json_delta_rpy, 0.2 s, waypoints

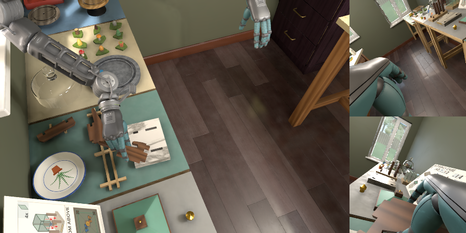R 309 -529 102, 43 -30 -85, 42 -77 48, 38, tips 15 10 124, 15 82 126, 6 45 62, -10 43 56. L 516 19 226, 0 -10 -100, -72 69 -7, 96, tips 15 12 123, 21 -106 124, 4 -106 125, -13 -107 122. Base. Camera 613 -798 837, -25 51 -82, 90 43 -1

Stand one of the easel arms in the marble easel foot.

{"right": {"position": {"x": 9.3, "y": 8.8, "z": 4.9}, "rotation": {"roll": -3.9, "pitch": 4.0, "yaw": 7.9}, "grip": 0.24, "thumb": {"thumb_x": 1.2, "thumb_y": 20.1, "thumb_z": -2.1}, "index": {"index_x": 1.5, "index_y": -19.3, "index_z": -2.2}, "middle": {"middle_x": 0.0, "middle_y": 0.0, "middle_z": -0.1}, "ring": {"ring_x": 0.0, "ring_y": -0.6, "ring_z": -0.2}}, "left": {"position": {"x": 0.1, "y": 0.1, "z": 0.2}}, "base": {"forward": 0.1, "left": -0.1, "turn_left": 0.0}}
